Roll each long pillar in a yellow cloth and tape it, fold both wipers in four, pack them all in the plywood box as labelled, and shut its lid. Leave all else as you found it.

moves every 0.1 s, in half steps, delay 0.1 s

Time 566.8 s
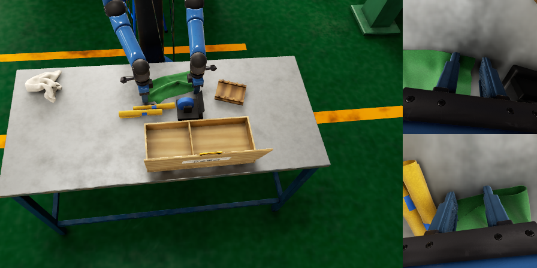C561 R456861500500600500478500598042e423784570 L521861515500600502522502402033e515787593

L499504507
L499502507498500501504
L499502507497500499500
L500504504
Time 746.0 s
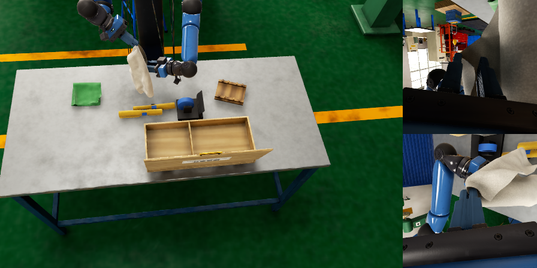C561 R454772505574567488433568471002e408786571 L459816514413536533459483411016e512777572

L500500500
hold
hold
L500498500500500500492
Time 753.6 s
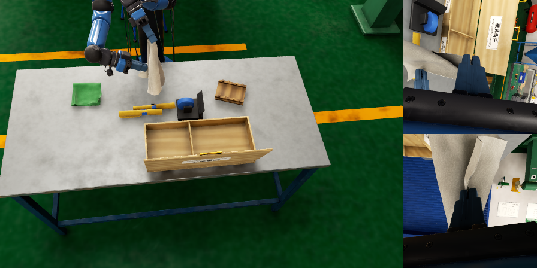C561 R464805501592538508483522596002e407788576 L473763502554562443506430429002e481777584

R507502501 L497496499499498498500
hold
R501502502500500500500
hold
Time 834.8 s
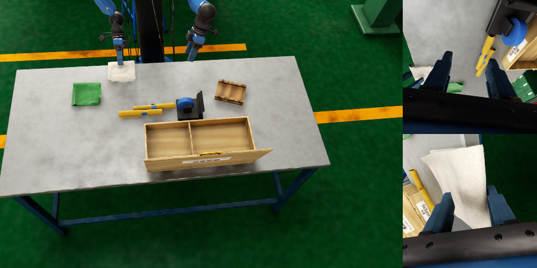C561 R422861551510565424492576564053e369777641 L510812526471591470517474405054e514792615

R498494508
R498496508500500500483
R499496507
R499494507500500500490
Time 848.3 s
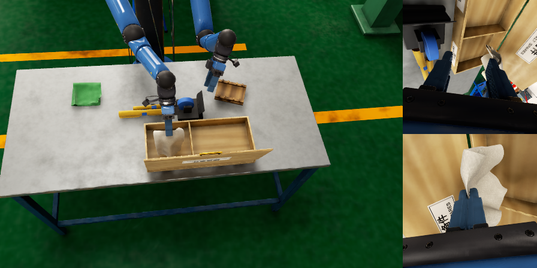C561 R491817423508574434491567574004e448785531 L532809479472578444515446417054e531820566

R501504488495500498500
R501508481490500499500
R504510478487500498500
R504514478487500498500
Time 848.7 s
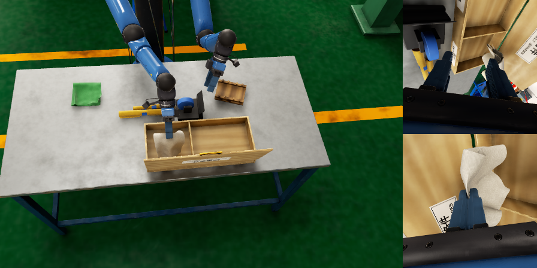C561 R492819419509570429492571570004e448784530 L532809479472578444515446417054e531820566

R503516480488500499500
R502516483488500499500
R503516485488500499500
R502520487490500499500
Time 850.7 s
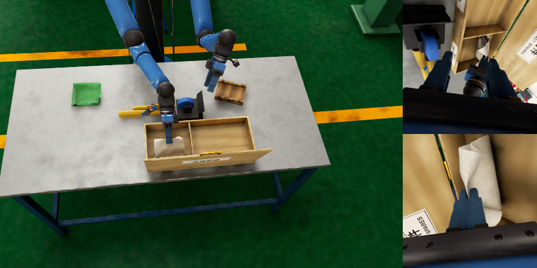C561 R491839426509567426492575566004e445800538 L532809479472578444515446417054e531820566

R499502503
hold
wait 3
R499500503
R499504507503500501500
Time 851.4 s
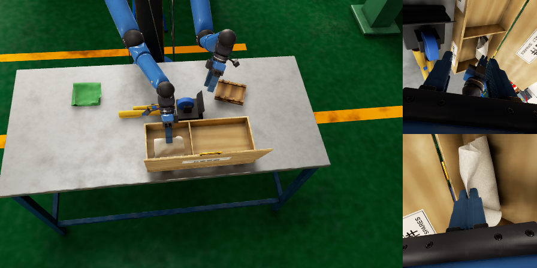C561 R491840426509567426492574566004e445801539 L532809479472578444515446417054e531820566

R499506510
R499506510503500501500
R499508510503500501500
R500508509503500501500
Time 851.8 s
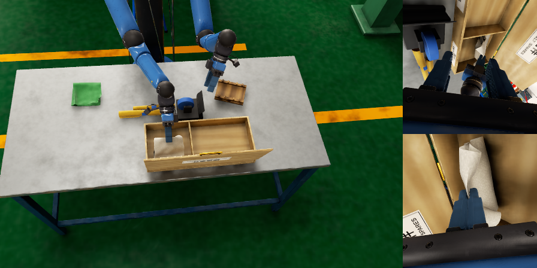C561 R490841428509569428491573568004e445802539 L532809479472578444515446417054e531820566

R499508510503500501500
R499508510504500500500
R499508510
R498506508503500501500
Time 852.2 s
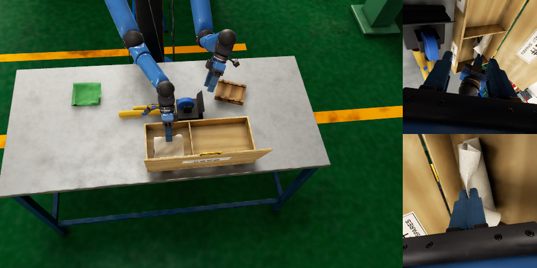C561 R490843430508571430491571570004e445803540 L532809479472578444515446417054e531820566

R500506509503500501500
R500506509504500500500
R499508510
R498508508502500499500
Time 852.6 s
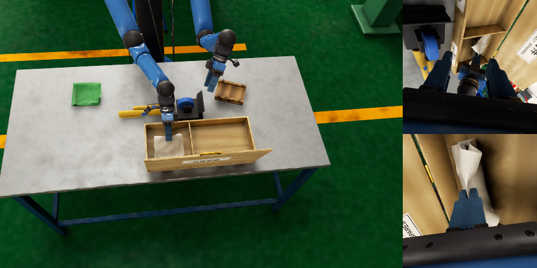C561 R490845432508572431491569572004e444804541 L532809479472578444515446417054e531820566

R499508510503500501500
R499508510503500501500
R500508509503500501500
R499508507504500500500
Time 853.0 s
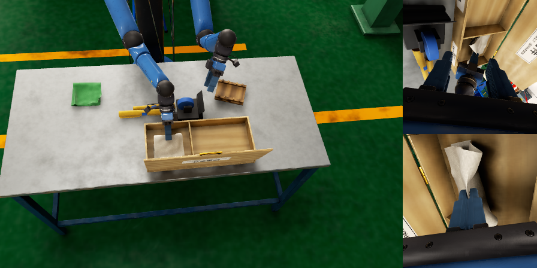C561 R490847434508574433491567573004e444806542 L532809479472578444515446417054e531820566

R499508507504500500500
R498508508504500500500
R499508510505500502500
R499508510505500502500
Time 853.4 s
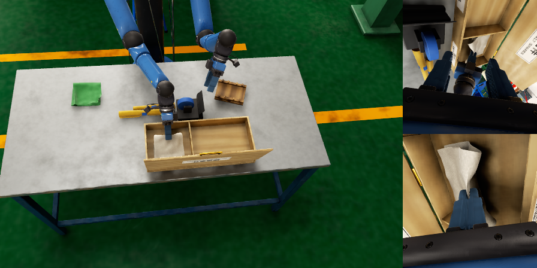C561 R489849436508576436491565576004e444806542 L532809479472578444515446417054e531820566

R500508509504500500500
R500508509504500500500
R499508510504500500500
R499508510505500502500
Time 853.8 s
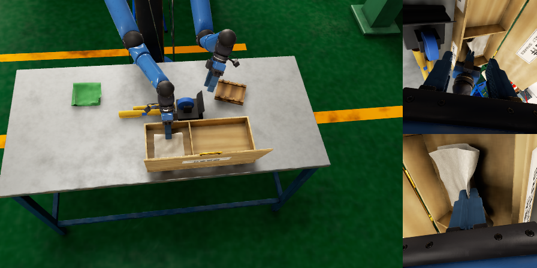C561 R489851438507578438491562578004e444806542 L532809479472578444515446417054e531820566

R498508508505500502500
R499508507504500500500
R499510507504500500500
R499506507
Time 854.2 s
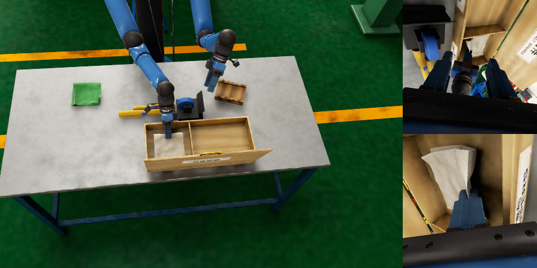C561 R489853439507581441490559580004e444806542 L532809479472578444515446417054e531820566

hold
hold
hold
R500498496500500500510
R501498493500500500518
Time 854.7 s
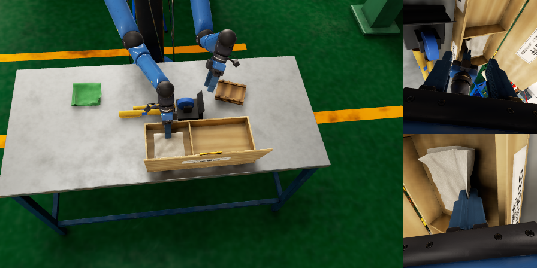C561 R489853439507581441490559580004e444806542 L532809479472578444515446417054e531820566

R501496493
R501492493500500500514
R499488498
R498486505
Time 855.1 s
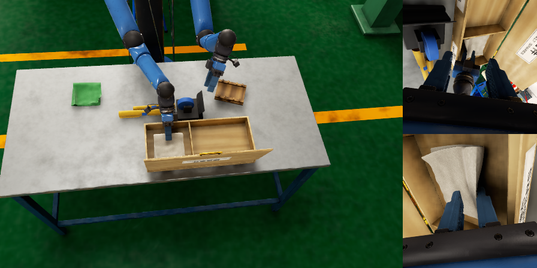C561 R489852438507581441490559580024e444805541 L532809479472578444515446417054e531820566

R498480513
R498474517
R499470519
R499470519500500500503
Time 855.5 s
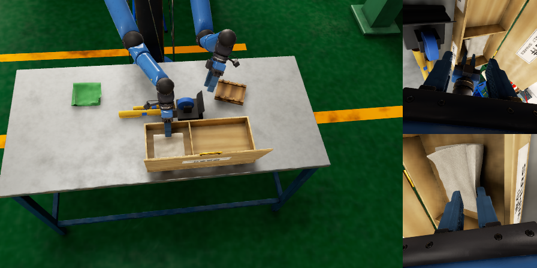C561 R489847441507581441490559580024e444808544 L532809479472578444515446417054e531820566

R499480512
hold
R500500500
hold
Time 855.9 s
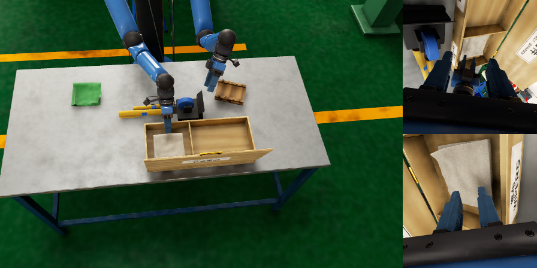C561 R489844443507581441490559580027e443809544 L532809479472578444515446417054e531820566

hold
hold
R499478507502500499503
R497458515503500501509
R493448524503500501500
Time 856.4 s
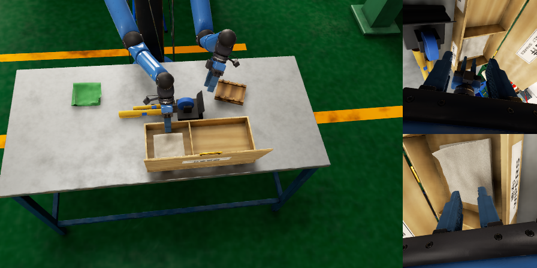C561 R489840444507581442490558581027e443809545 L532809479472578444515446417054e531820566

R485448531504498498513
R465454532505498497500
R444462530505498497503
R425470534504498495500
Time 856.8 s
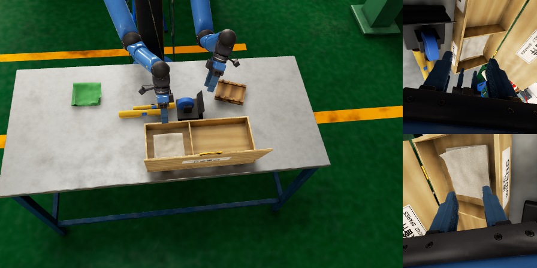C561 R482830451509583445490556582043e440814547 L533809479472578444515446417054e531820566

R410474535503498496504 L498500501
R403480534503496496500
R398484535505496497503
R401488535505498497500
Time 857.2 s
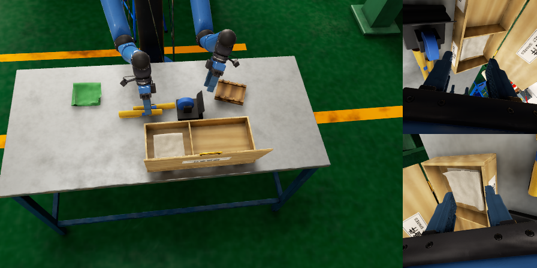C561 R461825459513584447490554583050e429821551 L532809480472578444515446417054e531820566

R407494534504498495500
R414498535504498495500
R417500536503498496504
R418502538503498496500
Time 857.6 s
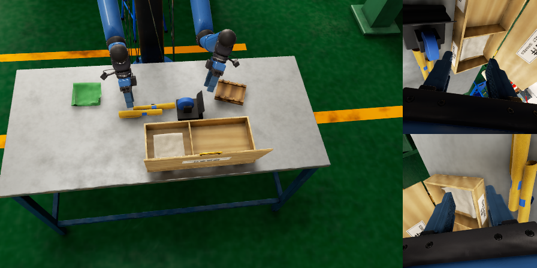C561 R442824466517584449490553584054e418827555 L532809479472578444515446417054e531820566

R418502538503496496500
R420500537503496496500
R420502537503498496503
R420504537504498495500
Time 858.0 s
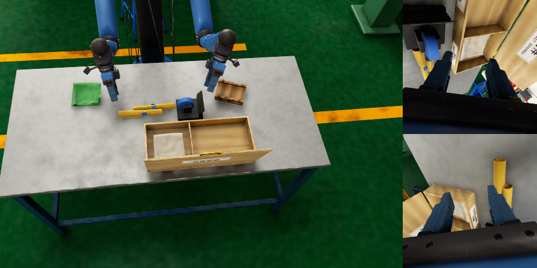C561 R424824475521585451490552585057e409831560 L532809480472578444515446417054e531820566

R420504537504498495500
R419506539503498496500
R421508538503496496503
R437508530
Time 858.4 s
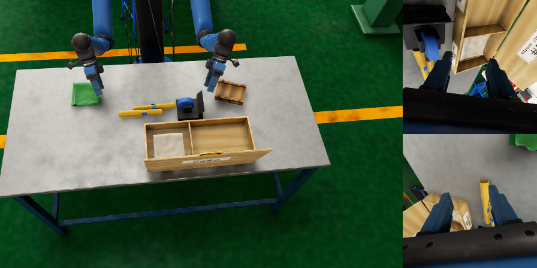C561 R406826483525585453489551586060e400833565 L532809480472578444515446417054e531820566

R456508519501498497500
R478506510499500498500
hold
hold
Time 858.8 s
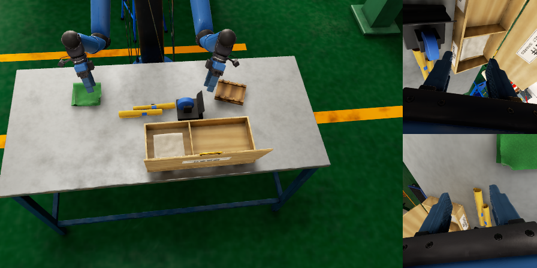C561 R400827485527584453490551585060e398834568 L532809480472578444515446417054e531820566

hold
hold
L482502501501500497500
L461504503502498495497
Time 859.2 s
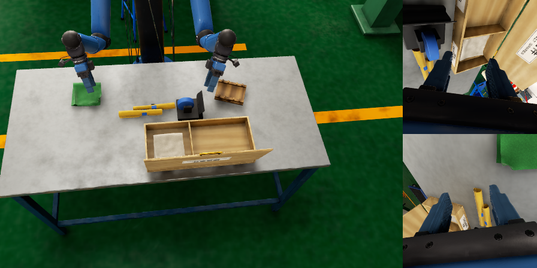C561 R401827485526584453490551586060e398834568 L531809480473578444515446417054e530820566

L438510504505496493500
L426516506509494491500
L421522506508492489500
L421524506508494489496
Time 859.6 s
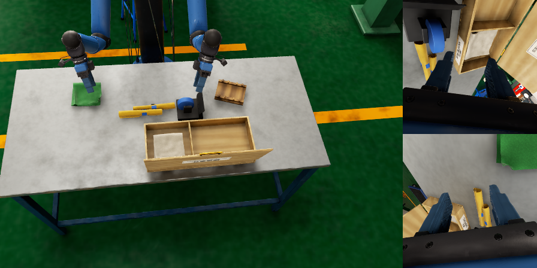C561 R400827485526584453490551586060e398834568 L516813480481582447515449415051e520822566

L424526507508494489500
L429530507508494489500
L431532508510494490500
L431534510513496491500
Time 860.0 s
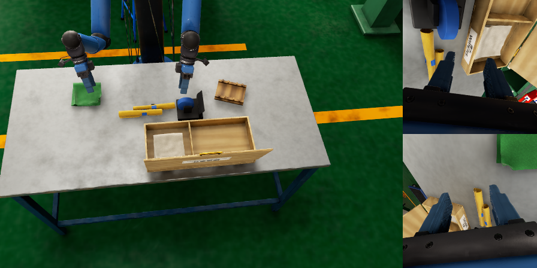C561 R400827485526584453490551586060e398834568 L500819482490587452515454413047e509824568

L433540511517496493500
L435544510519496492497
L435548510519496492500
L436554512519496494500
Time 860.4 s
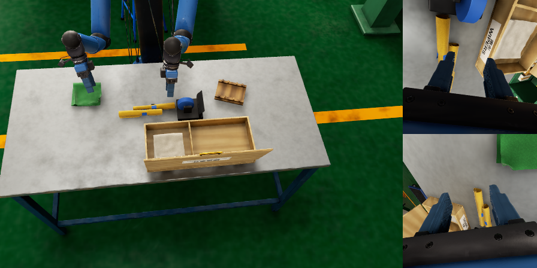C561 R400827485526584453490551586060e398834568 L485829484497593464515465408044e501823567

L440558512519496494500
L445558512519498492500
L455550509515498494500
L469536505510498497500
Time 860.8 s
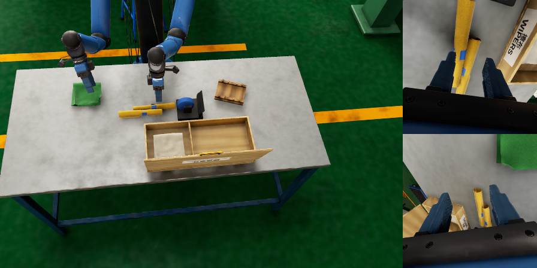C561 R400827485526584453490551586060e398834568 L473842486503597477516477404044e494821567

L484518504
hold
L501500502500500500500
hold
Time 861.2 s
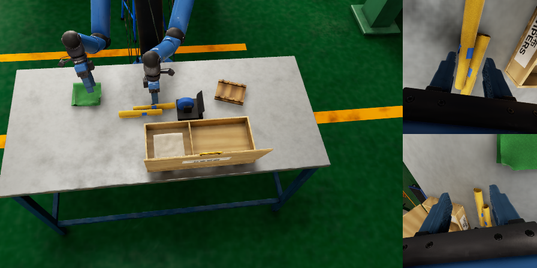C561 R400827485526584453490551586060e398834568 L471844487503598479516479404044e493821567

hold
L497506499505500502500
L494514501511500503500
L492522502517498502500
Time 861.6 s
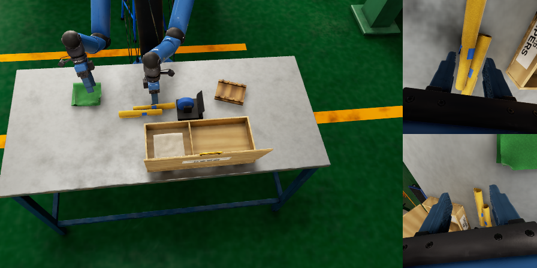C561 R400827485526584453490551586060e398834568 L471846487502599483516483403044e493820566

L490528503522498502500
L491530505520500503500
L495530503515500503500
L497526504510500501500
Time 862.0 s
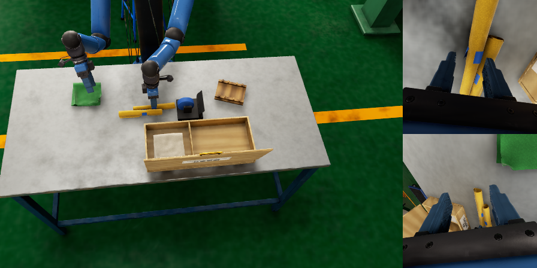C561 R400827485526584453490551586060e398834568 L469853487501600498517497402044e492816562

L499518503505500502500
hold
hold
hold
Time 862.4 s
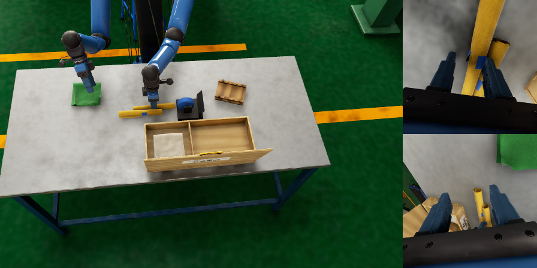C561 R400827485526584453490551586060e398834568 L469855488500600500517500402044e493815561

hold
L501502502
L499506503
L499506503
L498506505
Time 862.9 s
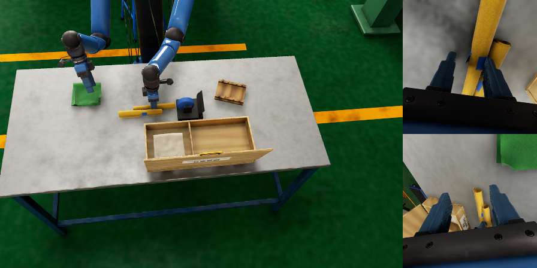C561 R400827485526584453490551586060e398834568 L469856488500600500517500402044e493816562

L499506507
L499504507
L499506507500500500497
L499510507501500502497
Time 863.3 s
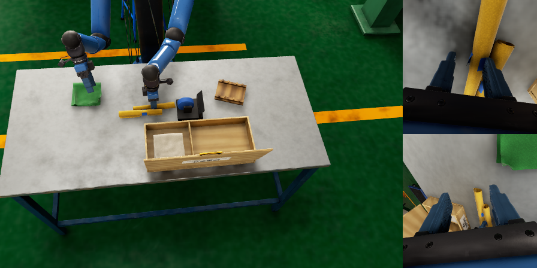C561 R400827485526584453490551585060e398834568 L469857489500600499517499402044e493817563

L498512505503500501500
L500512504
L499512503
L499510503500500500500
